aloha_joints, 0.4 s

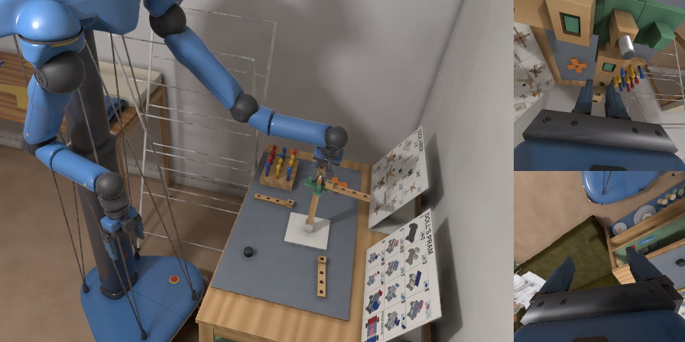R joints 8 -40 136 0 -88 0, 225 -236 973, 14 -2 -99, 14 99 0, 94. L joints 6 43 51 -29 -103 93, 621 375 1046, -22 45 -87, -96 -25 11, 25. Torso joints 835. Base. Camera 923 -878 2004, -32 71 -63, 89 46 7
[0.101, 0.747, 0.883, -0.500, -1.796, 1.621, 0.27, 0.137, -0.697, 2.376, -0.002, -1.541, 0.004, 1.00, 0.835, 0.000, 0.000, 0.000]

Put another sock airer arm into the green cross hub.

[0.100, 0.746, 0.892, -0.502, -1.804, 1.617, 0.38, 0.138, -0.697, 2.376, -0.002, -1.540, 0.004, 1.00, 0.835, 0.000, 0.000, 0.000]
